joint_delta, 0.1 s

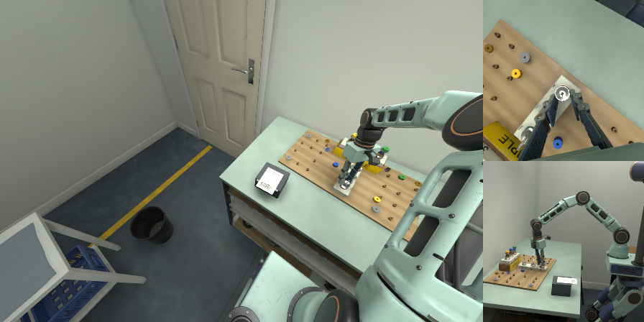R joints 2 48 18 83 -24 64 -24, 554 45 72, -15 -18 -97, -76 65 0, 30. Torso joints 332. Base. Camera -20 181 672, 50 38 -78, 61 -80 0

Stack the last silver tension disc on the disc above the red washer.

R499504499501498494502497
